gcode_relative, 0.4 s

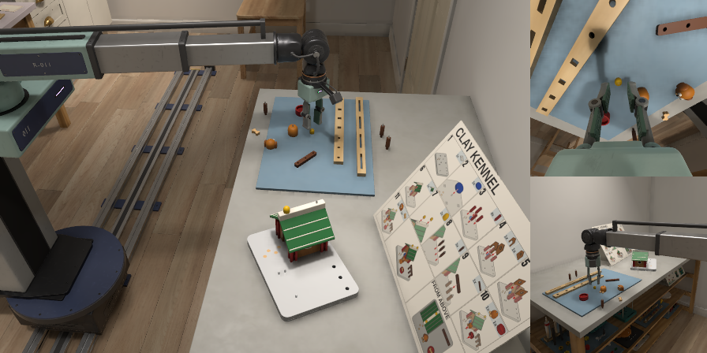R 906 114 51, 0 0 -100, -72 -69 0, 28. Camera 936 -1012 826, -12 74 -66, 99 12 -4

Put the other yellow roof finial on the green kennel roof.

G91 G1 X0.2 Y0.6 Z-3.7
